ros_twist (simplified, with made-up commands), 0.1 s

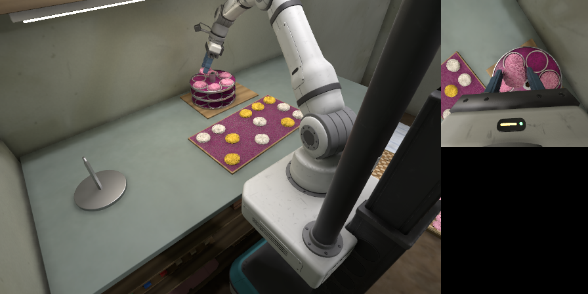R 731 -73 986, 20 37 -91, 88 -48 0, 53. Base. Camera -183 499 1469, 61 -42 -67, -60 -80 -4

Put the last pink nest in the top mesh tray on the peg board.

twist: {linear: {x: 0.196, y: -0.016, z: -0.023}, angular: {x: 0.00, y: 0.00, z: 0.00}}
gripper: {position: 0.051}
cmd_vel: {linear: {x: 0.000, y: 0.000}, angular: {z: 0.00}}
